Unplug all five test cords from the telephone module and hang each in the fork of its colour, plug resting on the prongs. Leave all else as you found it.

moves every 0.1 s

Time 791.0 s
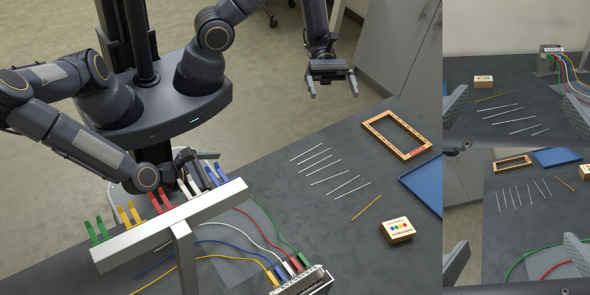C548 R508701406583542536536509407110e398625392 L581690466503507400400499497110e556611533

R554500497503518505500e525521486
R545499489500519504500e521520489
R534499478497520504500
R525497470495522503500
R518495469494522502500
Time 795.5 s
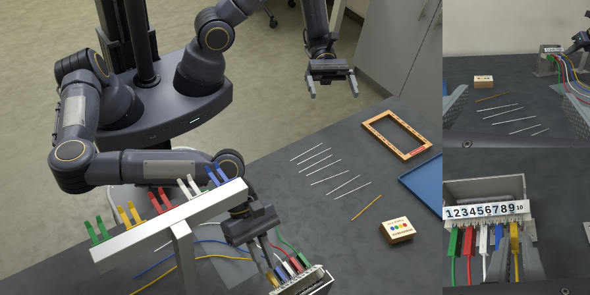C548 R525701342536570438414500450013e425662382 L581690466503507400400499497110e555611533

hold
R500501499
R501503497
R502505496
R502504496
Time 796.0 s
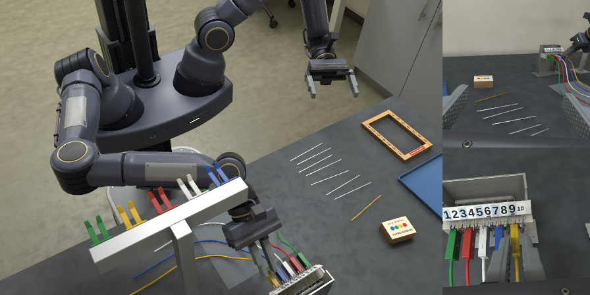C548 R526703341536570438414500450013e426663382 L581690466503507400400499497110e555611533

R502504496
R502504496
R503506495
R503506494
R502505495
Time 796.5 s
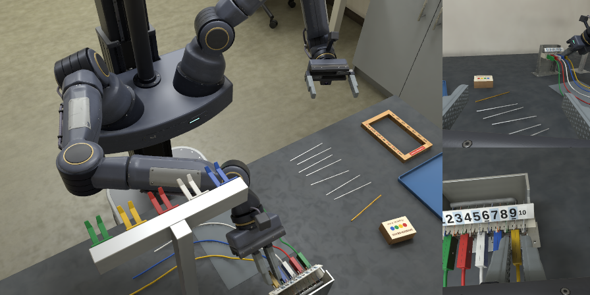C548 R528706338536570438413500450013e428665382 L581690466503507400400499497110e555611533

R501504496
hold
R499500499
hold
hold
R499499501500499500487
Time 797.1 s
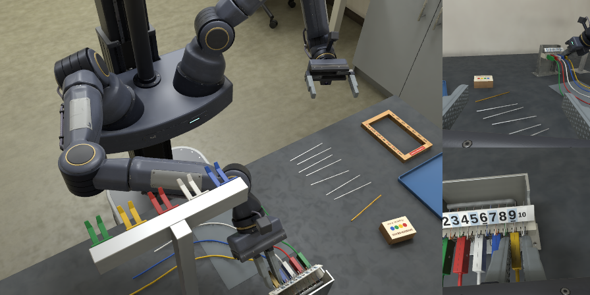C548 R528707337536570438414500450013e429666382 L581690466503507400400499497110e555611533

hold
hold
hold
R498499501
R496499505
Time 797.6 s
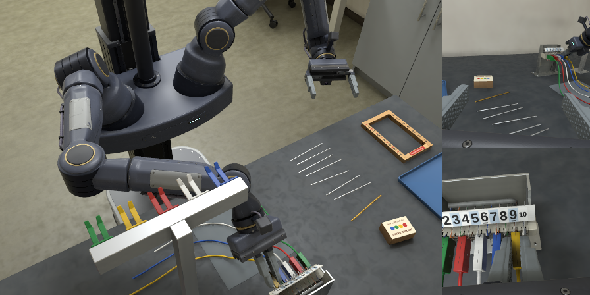C548 R528707337537569438414500449009e429666382 L581690466503507400400499497110e555611533

R494499509
R491499513
R490498515
R489497515
R487494517500501499500e489498498
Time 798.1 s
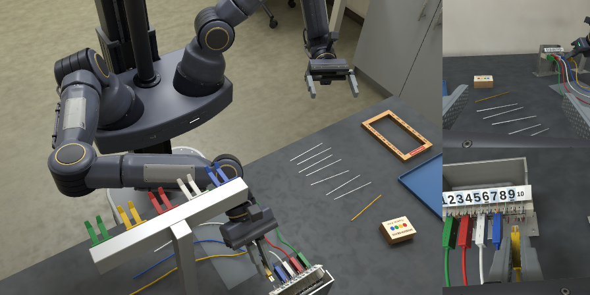C548 R524706344537569438414500449009e425665381 L581690466503507400400499497110e555611533

R480484518497501498500e480495497
R473472519493500496500e472488497
R470462516491500495500e467483498
R469456512490500494500e466482500
R470452508489500494500
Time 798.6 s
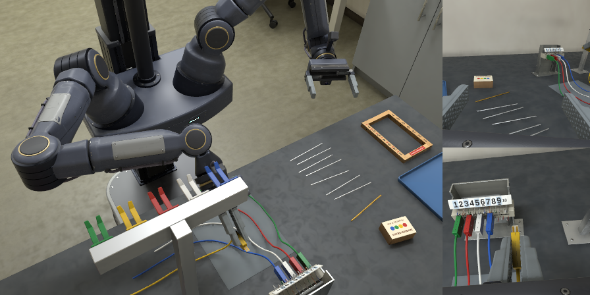C548 R511691352541558430414500449009e410658380 L581690466503507400400499497110e556611533

R470451506488500493500
R471449504487500493500
R472449502487500493500e469482508
R472447500487500492500e469484510
R472446499487500492500e468486511
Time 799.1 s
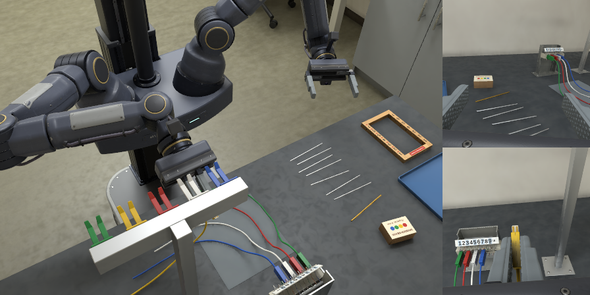C548 R494661354548532418414500449009e391647384 L581690466503507400400499497110e556611533

R474447499487500492500e471486512
R475448499487500492500
R475448498487501493500
R475447497487501493500
R477447496489500493500
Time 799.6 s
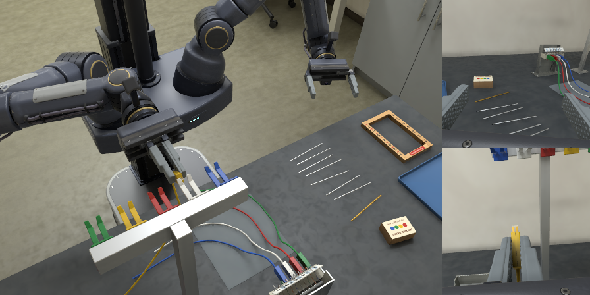C548 R481633353550505414414500450009e376639392 L581690466503507400400499497110e556611533

R477446495489500493500e478495513
R479450494491500495500e483496511
R484457494494500496500
R490467495496500498500
R495480496
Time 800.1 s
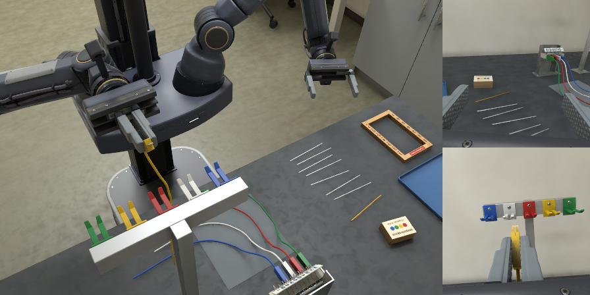C548 R473611350551492414414500449009e368635398 L581690466503507400400499497110e556611533

R498489498
hold
R499499501
hold
hold
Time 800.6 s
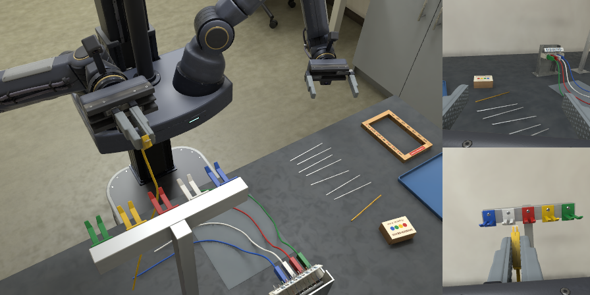C548 R473609349551491414414500449009e368634398 L581690466503507400400499497110e556611533

hold
hold
hold
R497497496499500499500
R495495490498500498500
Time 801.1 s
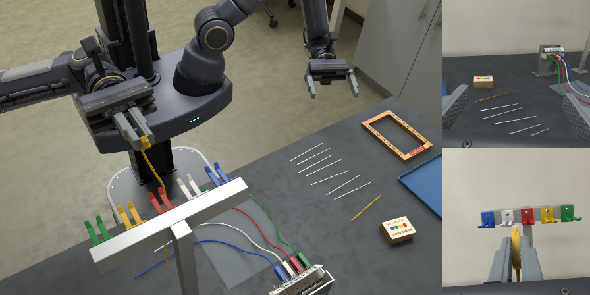C548 R472608348550490414414500449009e368634398 L581690466503507400400499497110e556611533

R493492482497500498500
R491488474495500497500
R490485467493500496500
R490484463492500496500
R494486465493500496500
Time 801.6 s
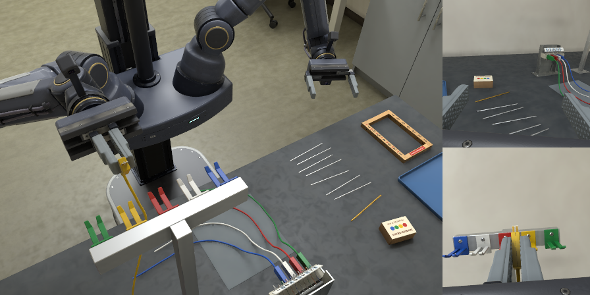C548 R468601331549478416414500449009e367641396 L581690466503507400400499497110e556611533

R498489471494500496500
R501493478495500497500
R502497486497500498500
R501498494
hold
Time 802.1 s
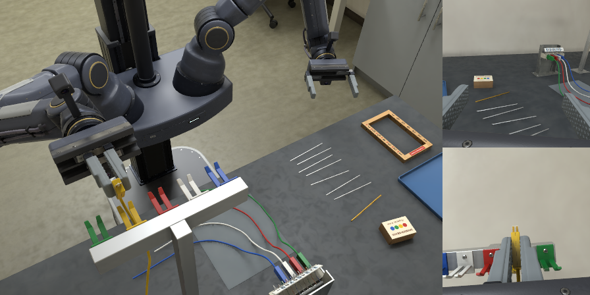C548 R469599322549472417414500449009e372647391 L581690466503507400400499497110e556611533

hold
hold
hold
hold
hold
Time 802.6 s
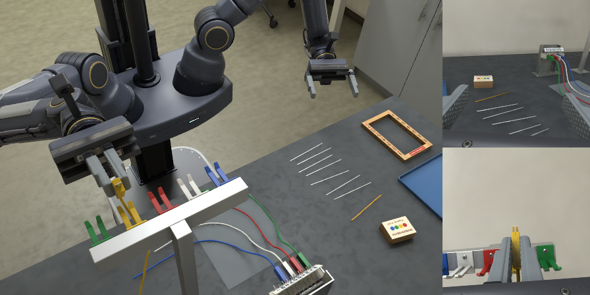C548 R469599322549472417414500449009e372647391 L581690466503507400400499497110e556611533

hold
hold
R501499498
R503500495
R504500493
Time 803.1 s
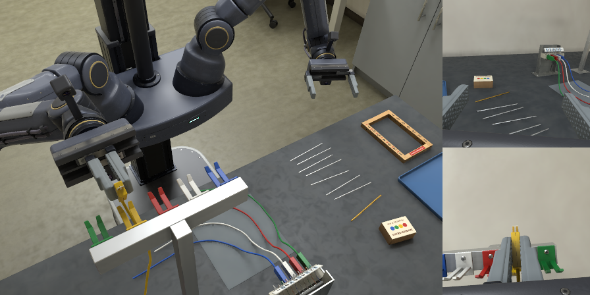C548 R470599320549472417414500449009e373647391 L581690466503507400400499497110e556611533

R504500493
R504499493
R504499493
R503501493
R503502493
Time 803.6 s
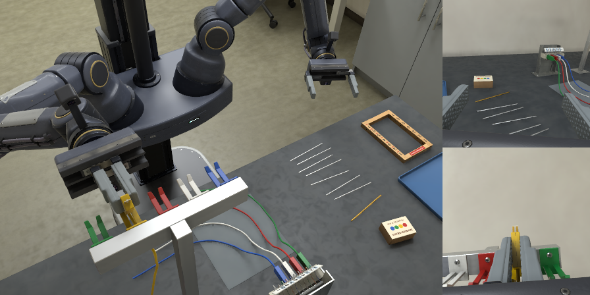C548 R473600316549472417414500449009e377647389 L581690466503507400400499497110e556611533

R503504494
R502504496
R501503499
hold
R499499501
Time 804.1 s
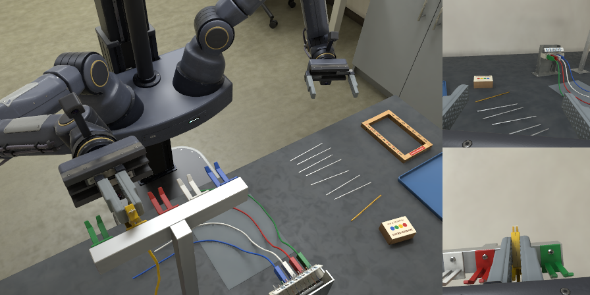C548 R474601314548471417414500449009e378649388 L581690466503507400400499497110e556611533

hold
hold
hold
R499499501500500500510
R499499501500500500504
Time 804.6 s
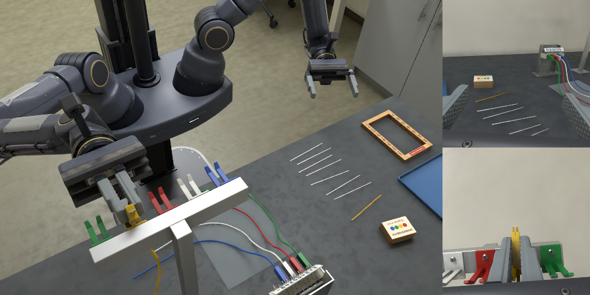C548 R474601314549472417414500449009e378649388 L581690466503507400400499497110e556611533

hold
hold
hold
hold
hold
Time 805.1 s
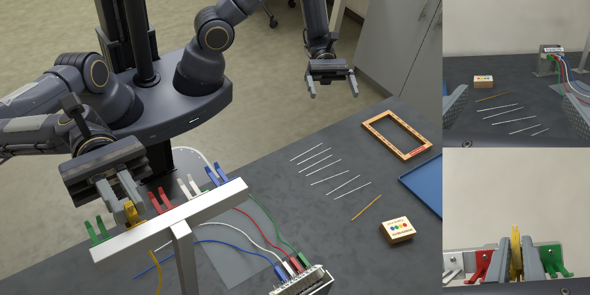C548 R474601314549472417414500449013e378649388 L581690466503507400400499497110e556611533

hold
hold
R495500507
R491501515
R488502521501500501500
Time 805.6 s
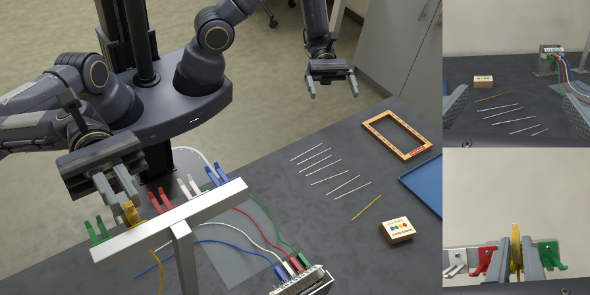C548 R472601317549472417414500449013e376649389 L581690466503507400400499497110e556611533

R488505525502500501500
R492514533505500503500
R500525538508500505500
R511533537510500506500
R520540533511500507500
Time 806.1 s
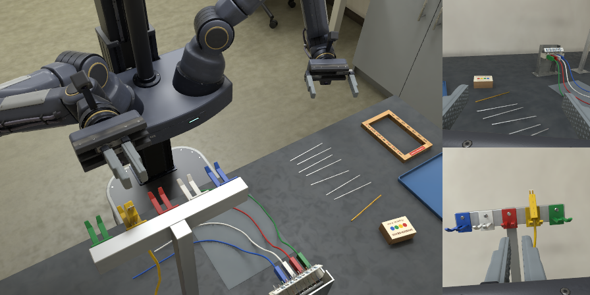C548 R472614336550487415414500449013e368644394 L581690466503507400400499497110e556611533

R526544529513500507500e517494493
R528544525514500507500
R531545522514500508500
R531545519514500509500
R532546517515500509500
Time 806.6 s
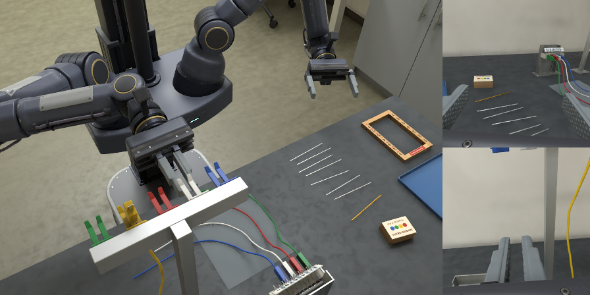C548 R489639348550516415414500449013e381641389 L581690466503507400400499497110e556611533

R532545514515500508500e538504487
R533547512515500509500e541509487
R533548511514500509500
R532547509514500508500
R532546506514500508500
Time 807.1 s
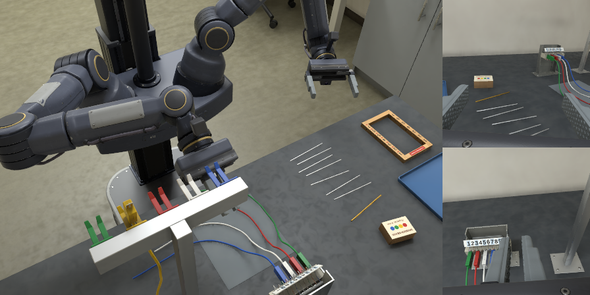C548 R507665353545546423413500450013e402645383 L581690466503507400400499497110e556611533

R532547502514500507500e539520494
R531547499513500507500e538522496
R529548495512499507500e534523498
R527545492510499506500e531523500
R524542487508500504500
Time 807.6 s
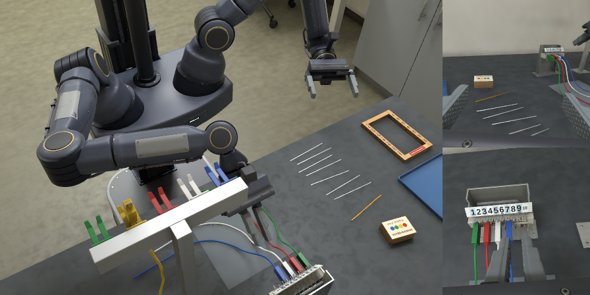C548 R524691351537567436414500449013e422656382 L581690466503507400400499497110e556611533

R520536485505500502500
R513525486
R507515489
R503506494
hold
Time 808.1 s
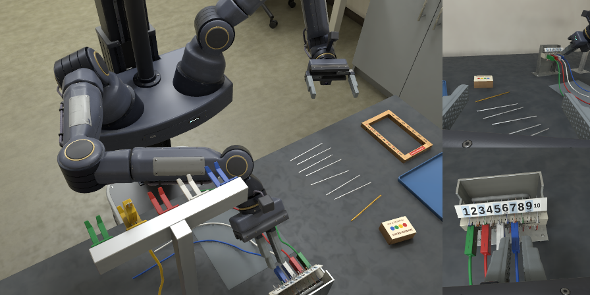C548 R530701345537569438414500449013e430663383 L581690466503507400400499497110e556611533

R498499500500500500500
R498499500
hold
R500501498
R500503496
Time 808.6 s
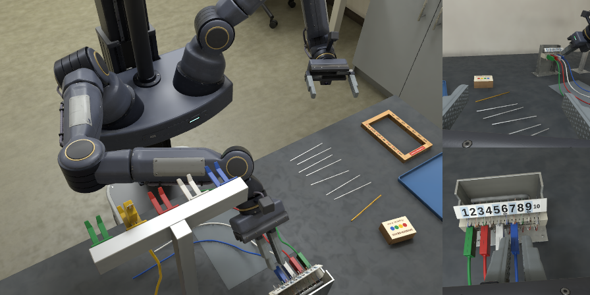C548 R530702344536569438414500450013e430663383 L581690466503507400400499497110e556611533

R501504496
R502504496
R502504496
R502504496
R503507494
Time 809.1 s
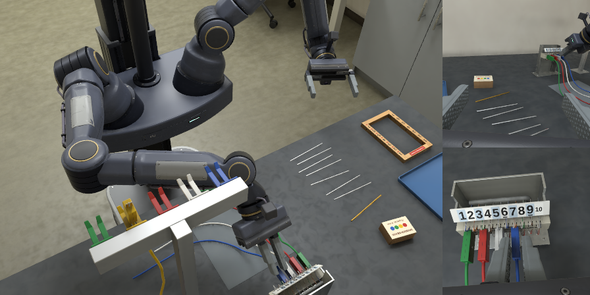C548 R531704342536570438414500449013e431664383 L581690466503507400400499497110e556611533

R503509493
R502505495
R501503496
hold
hold
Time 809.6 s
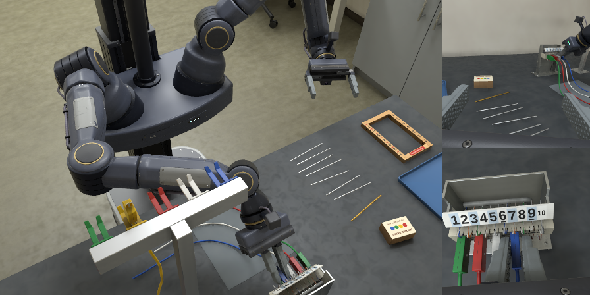C548 R533707340536569438414500449013e433666384 L581690466503507400400499497110e556611533

hold
hold
hold
R499499500500500500487
hold
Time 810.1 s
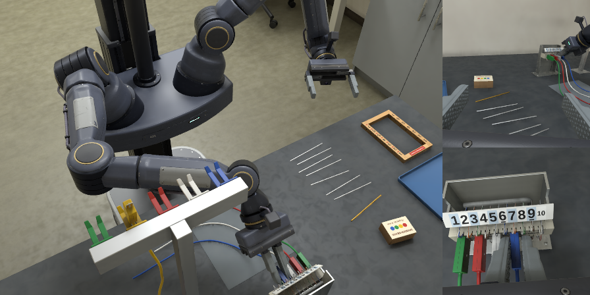C548 R533707340536569438414500449013e433666383 L581690466503507400400499497110e556611533

hold
hold
hold
hold
R497500501
R496499504
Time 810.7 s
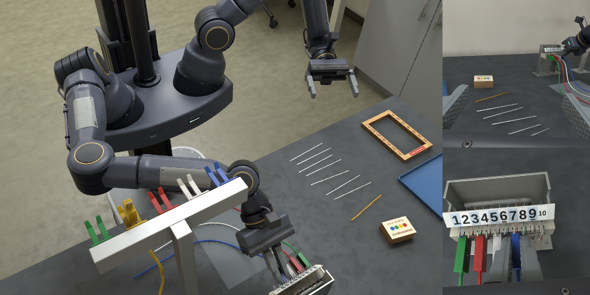C548 R533707340537569438414500449009e433666383 L581690466503507400400499497110e556611533

R493499508
R491499513
R490499515
R490498514
R489496516500500500500e492500498
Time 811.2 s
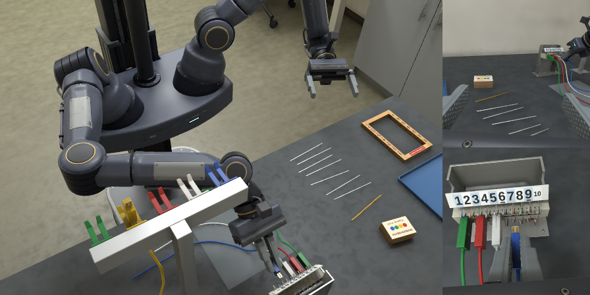C548 R529707346536569438414500450009e429665382 L581690466503507400400499497110e556611533

R484485519497500498500e485495497
R478473520494500496500e477489496 Le501500500
R474462518491500495500e473484496
R475457514489500494500
R476452510488500493500
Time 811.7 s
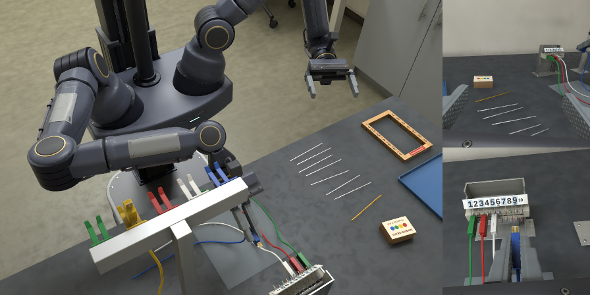C548 R517689355542556428414500449009e417658381 L581690466503507400400499497110e556611533

R477449507488500493500
R477447504486500492500
R479447502486501492500e477482504
R480446500486501491500e478484505
R481445499485500491500e478484506
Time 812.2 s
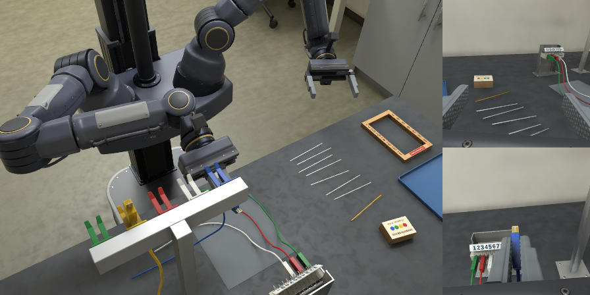C548 R506660357548529417414500450009e404647383 L581690466503507400400499497110e556611533

R481444498485500491500e478483507
R482445496485500492500e479486507
R483443494485500492500
R484444493485500491500
R486445491486500491500
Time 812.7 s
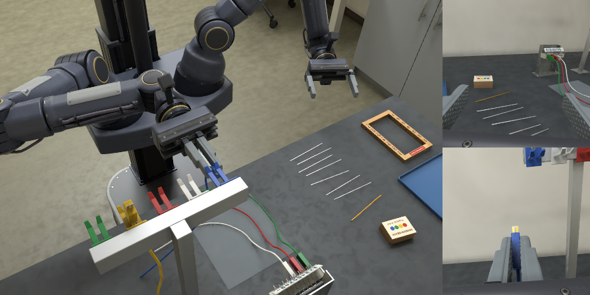C548 R497631354551498414414500449009e392639387 L581690466503507400400499497110e556611533

R487444488486500492500
R490446485487500493500
R493448482488500493500
R498455478490500494500
R503463476493500496500
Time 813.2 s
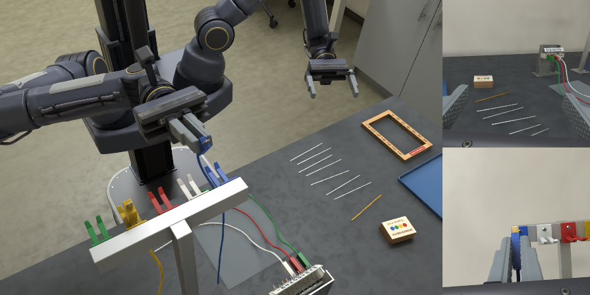C548 R494604343549474417414500450009e389635389 L581690466503507400400499497110e556611533

R505476479496500498500
R505487485
R503496493
R501499499
hold
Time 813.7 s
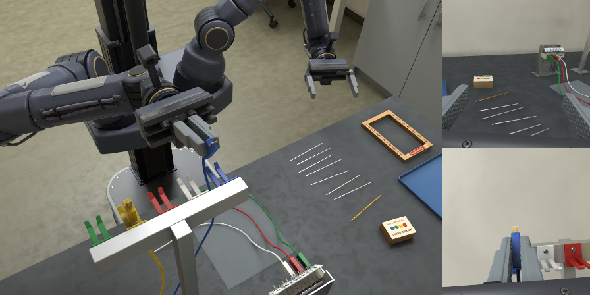C548 R497599338548472417414500450009e392635388 L581690466503507400400499497110e556611533

hold
hold
hold
hold
hold
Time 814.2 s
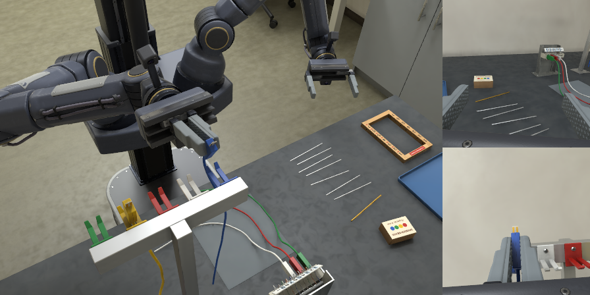C548 R497599338548472417414500450009e392635388 L581690466503507400400499497110e556611533

R500499497
R502499494
R503499492
R503499492
R504500493
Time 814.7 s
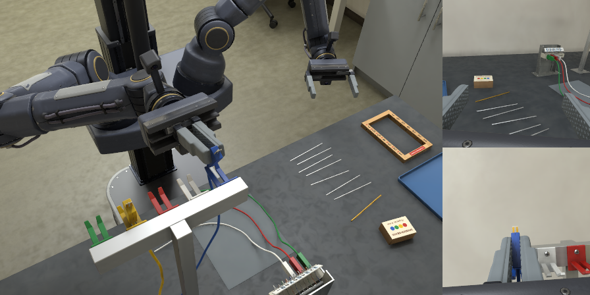C548 R499599334548472417414500450009e394635388 L581690466503507400400499497110e556611533

R504500493
R503500493
R503501493
R503503494
R502505496
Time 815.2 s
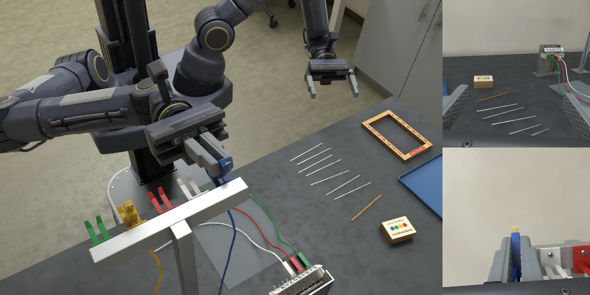C548 R501600330548472417414500450009e397637387 L581690466503507400400499497110e556611533

hold
hold
hold
hold
hold
